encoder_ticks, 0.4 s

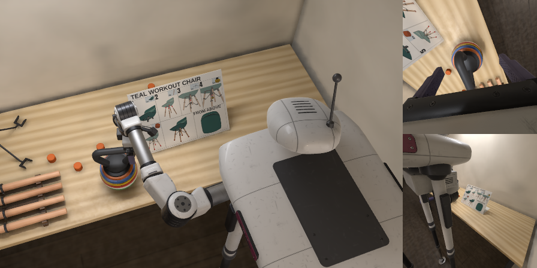R joints -108 104 79 100 75 98 111, 519 410 1029, 1 2 -100, -96 27 0, 110. Torso joints 619. Base. Camera -317 470 2395, 50 -20 -84, -33 -94 2
822,3228,2945,3189,2904,3159,3310,110,619,0,0,2048

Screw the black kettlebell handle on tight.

798,3229,2932,3230,2890,3161,3290,110,619,0,0,2048
